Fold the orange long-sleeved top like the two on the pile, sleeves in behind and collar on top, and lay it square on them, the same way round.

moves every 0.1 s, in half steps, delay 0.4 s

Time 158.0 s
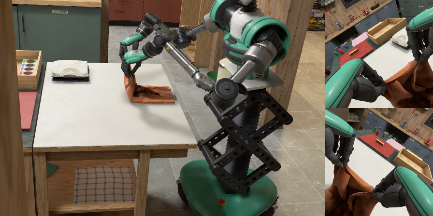C527 R474683708495597477408487463000t515541625i521550625m504552626r487547621l473549609e539679793 L479683675488597520599513495000t516462625i522449626m505450625r488453622l472451609e572674616

R506496501500500502500 B453500500
L496502499 B464500500
B480500500
hold
hold
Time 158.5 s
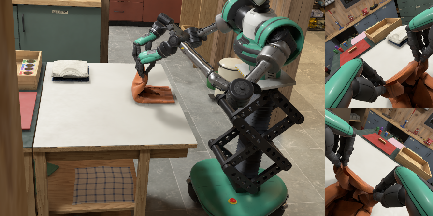C527 R493683712495597477408487463000t515541625i521550625m504552626r487547621l473549609e557679797 L497683679488597520599514495000t516462625i522449626m505450625r488453622l472451609e589673620

hold
hold
hold
hold
hold
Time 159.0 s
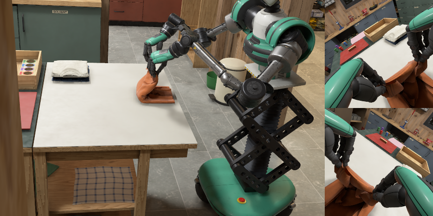C527 R501684714495597477408486463000t515541625i521550625m504552626r487547621l473549609e567679799 L506684681488597520599513495000t516462625i522449626m505450625r488453622l472451609e599674622

hold
hold
hold
R508504501499500504500 L508504501499500504500
R516510503498500510500 L514510502498500510500
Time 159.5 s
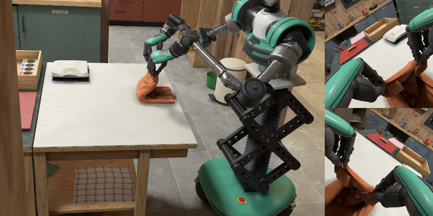C527 R502683714495597477408486463000t515541625i521550625m504552626r487547621l473549609e567679799 L506683681488597520599514495000t516462625i522449626m505450625r488453622l472451609e599673622

R524518502498500514500 L522518502498500514500
R528522503497500516500 L528522503497500516500
R530526503497500518500 L528528503497500518500
R528528503497500518500 L526528503497500518500
R526528503497500518500 L524528502499500518500
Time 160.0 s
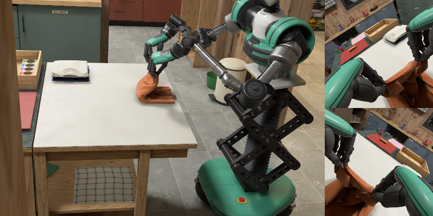C527 R503685714492597476408483463000t515541625i521550625m504552626r487547621l473549609e568680801 L507685681485597520599516495000t516462625i522449626m505450625r488453622l472451609e600675621

R524528502496500520500 L524528502497500518500
R522530502496500520500 L524530504496500520500
R522532502497500518500 L522532502496500520500
R520532502497500518500 L520534502499500518500
R518532501497500518500 L518532501499500518500
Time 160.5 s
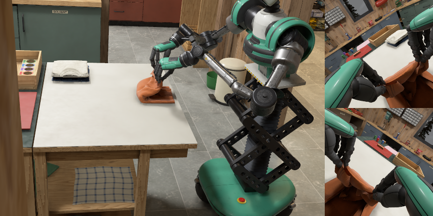C527 R509691715477594474412469464000t515541625i521550625m504552626r487547621l473549609e578685808 L513691682470594517595531495000t516462625i522449626m505450626r488453622l472451609e611680618

R516532501497500518500 L516534501497500518500
R514532502496500520500 L514532502497500518500
R512532502496500520500 L512534502497498518500e539520509
R510532502497500518500 L510532502496498520500
R506530501497500518500 L508530501497500518500
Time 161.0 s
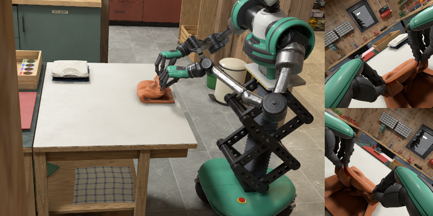C527 R514699715462588471419453465000t515541625i521550625m504552626r487547621l473549609e588689812 L517699682455588515588547494000t516462625i522449626m505450626r488453622l472451609e623685617

R506528501497500516500 L508528501497500516500
R504524501498500512500e527512495 L506524501498500512500
R504516501498500510500e519508495 L504518501499500508500
R502508500 L500510500499500504500
R500504500
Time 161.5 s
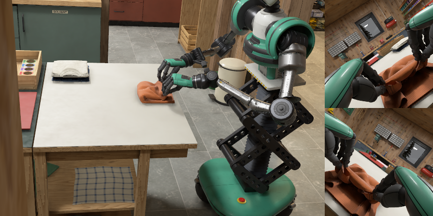C527 R516707715448580469428440467000t515541625i520550625m504552626r487547621l473549609e600693813 L520707682441580512579560492000t516462624i522449626m505450626r488453622l472451609e633691620

hold
R500500500
hold
hold
hold
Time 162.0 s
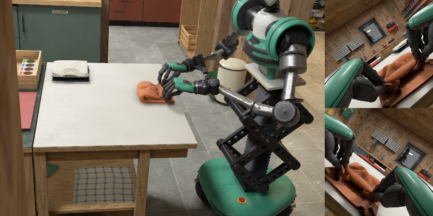C527 R516710715443576468432435467000t515541625i520550625m504552626r487547621l473549609e604695812 L520710683436576511575565491000t516462624i522449626m505450626r488453622l472451609e637693623

R502498500
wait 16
R498498500 L498498500
R496496499t503524489i499489495m501496497r499506501l498506501 Lt502476489i498513494m500502497r499494501l499495501
R496496499t501500497i501508500m500511499r499514502l497518502 L496496501t500499498i500493500m499486501r499481502l498482502
R496496499t500478500i501524501m500522500r498528501l499525501 L494496501t499520500i500477500m499474501r499471500l499474501
R494496497t501473500i501527500m500519500r501521500l501524499 L494494501t499527501i500474499m500479500r500479499l501476499
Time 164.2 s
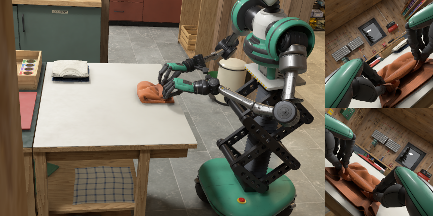C527 R517710715443576468432435467000t515541625i520550625m504552626r487547621l473549609e604695813 L520710683436576511575565491000t516462624i522449626m505450626r488453622l472451609e637693623

R494494497t500475501i500521499m500514500r502512499l502512499 L496494501i499480499m500487499r501490499
R496494497t500489500m500508500r502508499l502508498 L496494501t500510500m500493499r501494499l502492498
R496494499t500497500i500502500m500505500l501504499 L496494501t500502500i500498500l501496499
R496496499 L496496501m500498500
R494496497 L496496501
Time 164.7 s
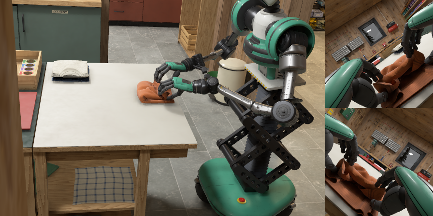C527 R515709715443576468432435467038t515520625i521575626m504573626r487573623l471576610e603695812 L519709683436576511575565491041t515481625i521425626m504426626r487425622l471423610e636693623

R496494497 L494494499r500499500
R496494497 L494494499
R496494499 L494494499
R494496497 L496496501
R494496499 L496496501
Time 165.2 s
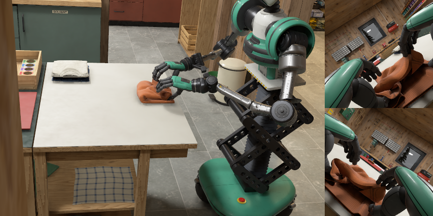C527 R514708714443576468432435467050t515514625i521579626m504579626r488580622l472581609e602695812 L518708683436576511576565491050t515486625i521421625m504421625r488421621l472418609e635693623

R496496497 L496496501
R496494499 L496494501
R496494497 L496494501
L496496499
hold
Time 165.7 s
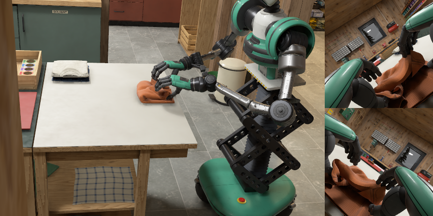C527 R513707714443576468432435467050t515514625i521579626m504579626r488580622l472581609e601695811 L516707683436576511575565491050t515486625i521421625m504421625r488420621l472418609e633693623

hold
hold
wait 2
R496490499504502491500t500498500i500502500m500502500r500502500l500502500 L498496500501498492500t500502500i500497500m500497500r500497500l500497500
R492480499505504483500t500493500i500508500m500508500r500508500l500508500 L494492497501498482500t500508500i500492500m500492500r500492500l500492500
R492474499506502477500t500488500i500513500m500513500r500513500l500510499 L492490497502498476500t500513500i500487500m500487500r500487500l501491499
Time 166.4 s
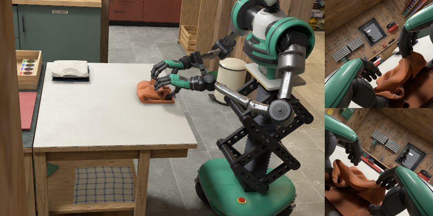C527 R512706713443576468432435467050t515514625i521579626m504579626r488580622l472581609e600695811 L516706683436576511575565491050t515486625i521421625m504421625r488420621l472418609e632693623

R492480499507500475500t500488500i500512500m500512500r500512500l501508498 L496490497503500474500t500512500i500489500m500488500r500489500l501493498
R492482499507500473500l500506498 L498490498503500474500i500493500r500493500l500494498
R490484498505500472500 L500490498503500472500l499497499
R486488498505500470500e453478489 L500490498505500470500l500498499
R482490499506500469500 L500490498506500469500
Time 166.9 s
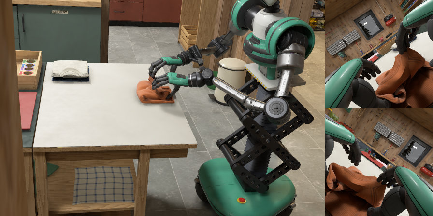C527 R511703713452583471424445466069t515505625i521590626m504589626r488590622l472591609e594693810 L515706683446583512583555494071t515496625i521410626m504410626r487409622l473409608e627690621

R480492496506500467500 L501492496506500467500l500499500
R480494496506500467500 L500494498506502467500e458476496
R482494497504500468500 L498494498504502468500
R484496497503500470500 L498494498503500470500
R488500498505500474500 L498494500505500472500
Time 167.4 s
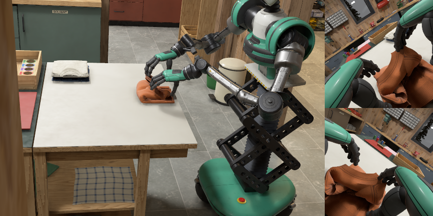C527 R509700713476594476412468464079t515500625i521594626m504594626r488595622l472595607e581688807 L516704682469594515595532495080t515501625i521405626m504405625r487405622l473404607e618684618

R492506499504500476500 L498496500505500474500
R494510499504500476500 L498498500504500476500
R494514499504500478500 L500500500504500478500
R496514499503500482500 L502504500501500482500
R498512500502500488500 L504502501500500488500
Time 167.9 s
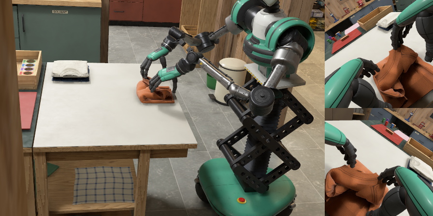C527 R506700712502598480407494463079t515500625i521594626m504594626r488595622l472595607e572684799 L517703682495598520600506496081t515501625i521405626m504405625r487405622l472404607e609680619

R502508500501500492500 L508502501501500492500
R508506501501500494500 L512502502
R516504503 L514504501501500496500
R522504504500500498500 L516504501
R527504507500500498500 L520502504500500498500
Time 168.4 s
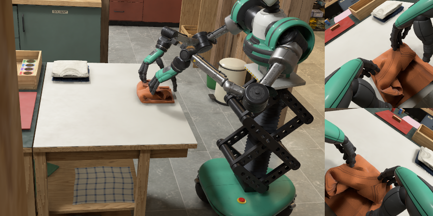C527 R505704712518597482408510463079t515500625i521594626m504594626r488595622l472595607e568683795 L518703682511597522599490496081t515501625i521405626m504405625r487405622l472404607e603678622

R530502505500500498500 L522502504500500498500
R530502505500500498500 L522502502
R530502505 L520502502500500498500
R528502505 L518504501
R528504505 L518506503
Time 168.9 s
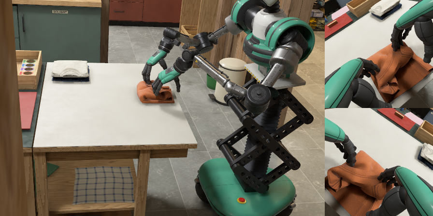C527 R511705713520596483408513463079t515500625i521594626m504594626r488595622l472595607e569684796 L522704683513596523599487496081t515501625i521405626m504405625r487405622l472404607e605679621

R525506507 L520506504
R523506506 L518504503
R516502503 L512502502
hold
hold
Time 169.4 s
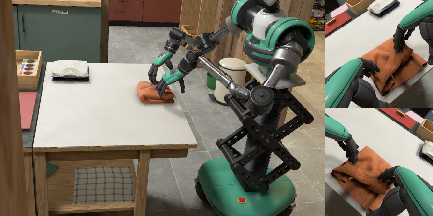C527 R518706714521596483408513463079t515500625i521594626m504594626r488595622l472595607e573685799 L527706683514596523599486496081t515501625i521405626m504405625r487405622l472404607e608679619

hold
L500500500
hold
hold
hold
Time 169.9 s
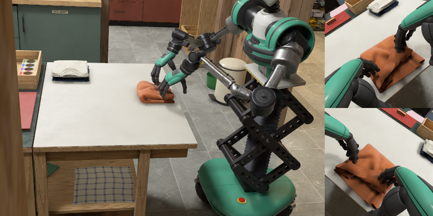C527 R520706715521596483408514463079t515500625i521594626m504594626r488595622l472595607e575686801 L529706684514596523599486496081t515501625i521405626m504405625r487405622l472404607e610680619

R496490499496500499500t500501500m500498500r500499500l500498501e497492506 L496492499504500501500t500499500i500501500m500502500r500502500l500501500
R492482501494502499500t500507500i500494500m500493500r500493500l500493502 L492484499506500503500t500494500i500507500m500508500r500508500l500505502
R490478500494502501500t500511500i500490500m500488500r500489500l500489502 L490480498506498503500t500489500i500511500m500512500r500512500l500508502
R488480498497500504500t500511500i500490500m500488500r500489500l500489501 L490482498502498502500t500490500i500511500m500512500r500512500l500513502
R487480496t500510500i500490500m500488500r500489500l500488500 L488484500499500504500t500490500i500511500m500512500r500512500l500514501
R485482495499500504500t500510500i500489500m500487500r500488500l500488500 L488486500t500491500i500511500m500512500r500512500l500512500
R485484495t500509500i500489500m500487500r500488500l500489500 L488488500499500504500t500491500i500512500m500512500r500512500l500511500
R481486494499500504500t500509500i500488500m500494500r500494500l500495500 L486488499t500490500m500506500r500505500l500504500
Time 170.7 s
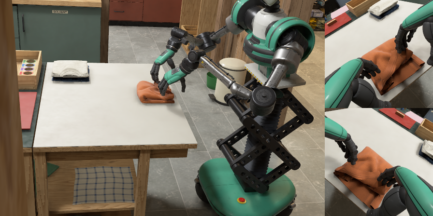C527 R519704715521596480408513464066t515506625i521588626m504587626r488588622l472587609e574685802 L528704683513596526599488496067t515495625i521412626m504413625r487413622l472409609e610679618

R477486494499500504500t500509500i500493500m500496500r500494500l500497500 L482490499499500504500t500490500i500506500m500505500r500505500l500505500
R475488493499500504500t500504500i500496500 L480490498499500504500t500496499i500504499m500503499
R472488495499500504500t500500499i500497499m500498499r500496500l500498500 L478492498499500504500t501488497i500510498m500506499
R474490495499500504500t500502500i500499500r500499500l500499500 L478492498499500504500t500497500i500502500m500501500
R475492493499500504500 L480494500499500504500t501491498i500503499m500501499
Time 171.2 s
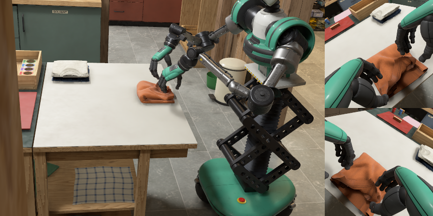C527 R515699714518596479408510463033t515521625i521571626m504568626r488570622l472570609e571683800 L524700683510596526599490496035t515480625i521430626m504431626r487430622l472428609e607678619

R477496494499500504500 L482496501499500504500t499503501i500496501m500498500
R481500494499500504500 L484500499499500504500
R483500495499500504500 L484500499499500504500
R483500495499500504500 L486500499501500504500
R483500495499500504500 L487500502501500504500t500501500
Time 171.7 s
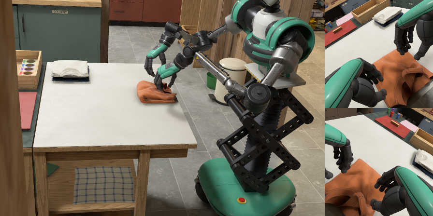C527 R508697712515596479407506463024t515526625i521566626m504566625r488566622l472568609e568682796 L518698683507597525600494496018t516469624i521437625m504435625r488433622l472431609e604678621

R485502493499500504500 L488502500499500504500
R487502494499500504500 L487500502499500504500
R487502496499502504500 L488498500499500504500
R489502496499502504500 L490500500499500504500
L494500501
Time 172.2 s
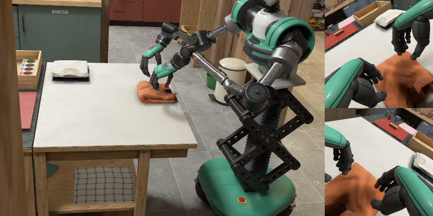C527 R503697710512597478407503463023t515527625i521566626m504566625r488567622l472568609e567681794 L514698683504597525600497496023t515472624i521434625m504434625r488433622l472431609e603678622

R498500498
hold
hold
hold
hold
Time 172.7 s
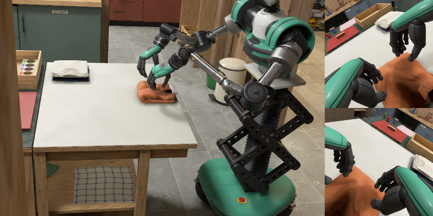C527 R500698709509597478407501463023t515527625i521566626m504566625r488567622l472568609e566681793 L511699683501597524600500495024t515472624i521434625m504434625r488433622l472431609e602678623

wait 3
R518498501505488497500 L512498500497512495500
R536498502508478491500 L522498502496522489500
R544498502506482487500 L526498505499516486500
R544502502504492487500 L526502505501506486500
R540504501502498486500 L523502506501502486500
R536504502502500486500 L522504504502500488500
R532506502502500488500 L517506505502500488500
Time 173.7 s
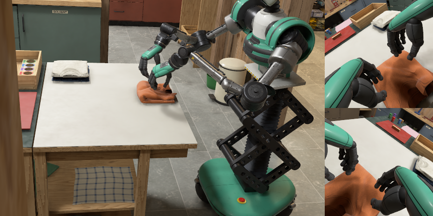C527 R503697709513597481410504457023t515527625i521566626m504566625r488567622l472568609e566681794 L514699683507597522599496488024t515472624i521434625m504434625r488433622l472431609e601677622

R530508501502500490500 L518508503502500490500
R526508503501500492500 L516508503501500492500
R520508504501500492500 L516508501501500494500
R518510503501500494500 L514510502501500494500
R516514503501500494500 L512514502501500494500
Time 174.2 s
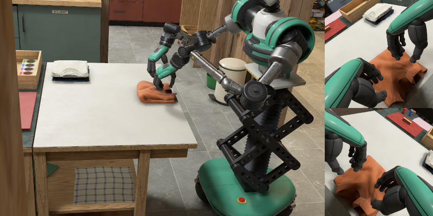C527 R514698710525596484413515454023t515527625i521566626m504566625r488567622l472568609e567681794 L520700684518596523598485485024t515472624i521434625m504434625r488433622l472431609e601676623

R511518504 L510518502501500494500e505500495
R509520506501500496500 L510520500
R509520508 L508518499500500498500
R509518508500500498500 L508518499
R507518507 L507516497
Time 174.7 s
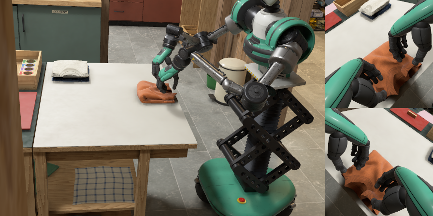C527 R519701711531594485414521454023t515527625i521566626m504566625r488567622l472568609e569683796 L524702685524594524597479485024t515472624i521434625m504434625r488433622l472431609e602677622

R507516507 L507514497
R508516510 L507512497
R506514509 L504510499
R504512509 L504510499
R504512509 L504508499
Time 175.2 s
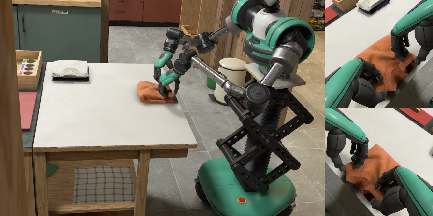C527 R521706712533593486414523454023t515527625i521566626m504566625r488567622l472568609e571685798 L526707685526593525596477485024t515472624i521434625m504434625r488433622l472431609e604678621

R504510509 L505506497
R504506509 L503504496
R504504509 L503504496
R504506509 L503504496
R503504507r500500499
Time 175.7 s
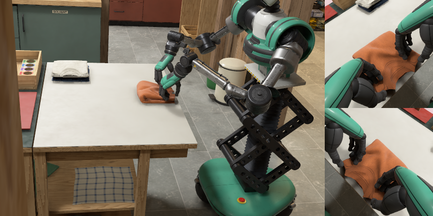C527 R523710715532593486414523454023t515527625i521566626m504566625r488567622l472568609e574686800 L527710684526593525596477485024t515472624i521434625m504434625r488433622l472431609e606679621

R503502507 L500500498
L500500498
Lm500500501
R500500500
hold
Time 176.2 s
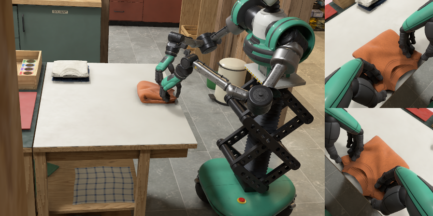C527 R524712717533593486414523454023t515527625i521566626m504566625r488567622l472568609e575686802 L528711683526593525596477485024t515472624i521434625m504434625r488433622l472431609e607679620

hold
R500488502t500498500i500502500m500502501r500502501l500502500 L500492500t500503500i500497500m501497500r500497500l500497500
R500474502t500493500i500507500m500508501r500508501l500508500 L500482500t500508500i500492500m501490500r500492500l500492500
R499460504t500487499i500513499m500513500r500511500l500513500 L500472498t500513500i500487500m500484499r500487500l501488500
R499456504500498500500t500484500i500516500m500515500r500515500l501516500 L502468498t500516500i500484500m500484499r500485500l501487500
R500464502500492502500t500483500i500517500m500516500r500517500l501516499 L503468496r500489500
R500476498501486504500t500487500i500512500m500513500r500514500l500511498 L501468496m500496500
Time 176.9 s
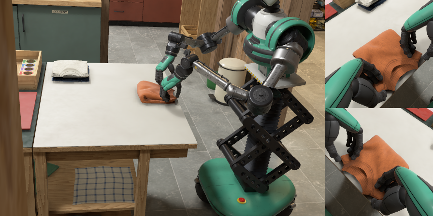C527 R524711717533593486414523454024t515527625i521567626m504566625r488567621l472569609e576686803 L528711683526593525596477485025t515473624i521433625m504433626r487433622l472431609e607679620

R498486498503482509500 L501474492499504504500l500497500
R497488495502480511500 L506480489498506510500l499497500
R493488493500478510500 L509484483498506514500
R494488491501478508500 L510484477498506514500
R492490490500478510500 L511486474496508513500
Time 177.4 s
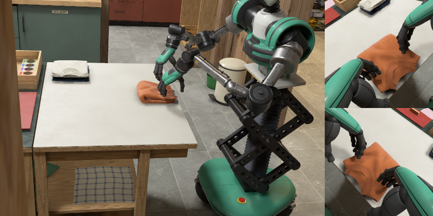C527 R524702718532594487416521450068t515505625i521589626m504589626r488590622l472592608e573683803 L528703682526593525596477485061t515491624i521415626m504414625r487415622l473415610e606677619

R492492490502478511500 L514488470496508513500
R490494490502478511500 L517488464498506512500
R490494488502478511500 L517488460498506512500
R490494488500478510500 L520490459498506514500
R490496488500478510500 L520490457498506514500
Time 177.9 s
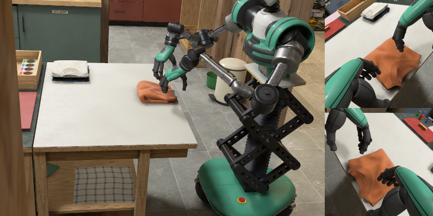C527 R522700716525597494426515435074t515502624i521591626m504592625r488592622l472594608e570681802 L530699678517596521597487480063t515492624i521415626m504414625r487414622l472412609e611675614

R488496488500478510500 L522492455498506514500
R490498486502478511500 L522494455498508512500
R490498486501476508500 L522494455498508512500
R490498486499476508500 L520494457498506512500
R488500486499476506500 L522496457498506514500
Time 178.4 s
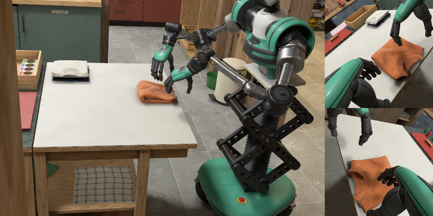C527 R519699714516599500439510422074t515502624i521591626m504592625r488592622l472594608e567679799 L534696668506598518597499475063t515492624i521415626m504414625r487414622l472412609e622672606

R489500482497476506500 L521496461498506514500
R488500477497476504500 L521498463496506513500
R488502477497478504500 L521500465496506513500
R486502475497476504500 L522500467498504514500
R486502475495476503500 L524500470498504514500
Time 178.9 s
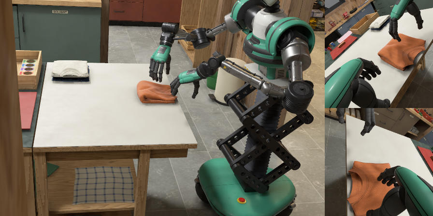C527 R516698710509600503456506410074t515502624i521591626m504592625r488592622l472594608e565678796 L539695656496599515594509468063t515492624i521415626m504414625r487414622l472412609e636663599

R488502476495476503500 L525500474496504513500
R488502476497476504500 L525500474496504513500
R490504478497476504500 L527500474498504514500e519392506
R489504480497476504500 L525500474498504514500e516410511
R493506484497476504500 L524498478498504514500e516434513
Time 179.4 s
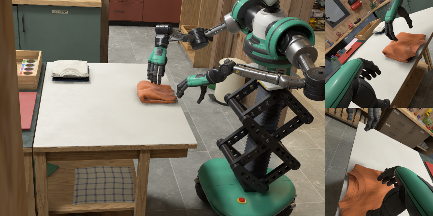C527 R512699704505600502477503403074t515502624i521591626m504592625r488592622l472594608e561677790 L544695648484598512591520463063t515492624i521415626m504414625r487414622l472412609e649645594

R494506487495478503500 L524500482496504509500e512452512
R497510493495482503500 L521498484496504509500e514468511
R498516498497486504500 L519500487499504508500
R502530500500492502500 L516500491499502506500
R500544500 L512502492499502504500
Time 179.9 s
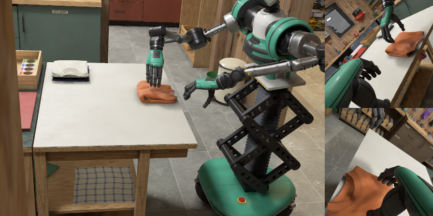C527 R509700698502600500498500400074t515502624i521591626m504592625r488592622l472594608e559674783 L550695641472596510586529459063t515492624i521415626m504414625r487414622l472412609e654620595

R500546500
R500536500
R502528500
R502522500
hold
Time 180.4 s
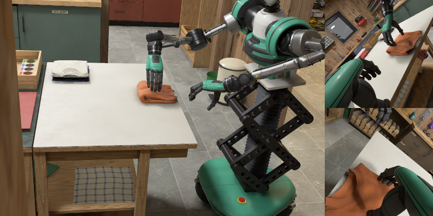C527 R509706697500600498509498400074t515502624i521591626m504592625r488592622l472594608e559676781 L554694638466594509583535456063t515492624i521415626m504414625r487414622l472412609e657614597

R500506502
hold
R500502500i499501500
hold
hold
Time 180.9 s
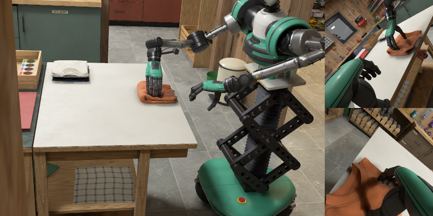C527 R509713697500600498509498400074t515502624i521591626m504592625r488592622l472594608e561678781 L555695638466594509583535456063t515492624i521415626m504414625r487414622l472412609e657613597

Rt501500500
Rr499500500
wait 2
Ri501500500
R500504500i501500499
R500504500500502500500
R500504500500506500500
R500502502502510498500r501500500
R500502502502514498500
R500502502500516500500i500501501
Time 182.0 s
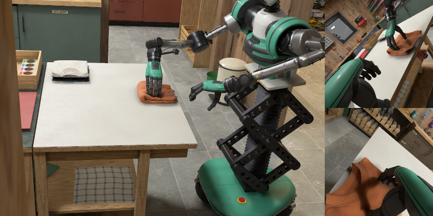C527 R509713697500600498509498400074t515502624i521591625m504592625r487592622l472594608e561678781 L555695638466594509583535456063t515492624i521415626m504414625r487414622l472412609e657613597

R500502502500520500500
R502502500502522500500
R502502500502524500500t500499500i499500500
R502502502500526500500
R504502503500526500500t499500500r499499500e507506518
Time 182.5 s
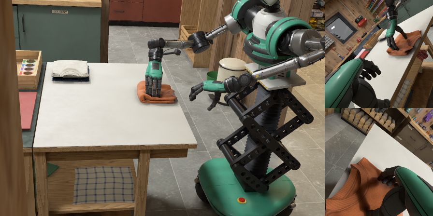C527 R509714697500600498498498400075t515502624i522592625m504592625r488593622l472594608e562679783 L555695638466594509583535456063t515492624i521415626m504414625r487414622l472412609e657613597

R504502503502526500500t500501500
R504502503502526500500
R504502503500526498500m500498500
R504502503500526498500
R503502505502526500500
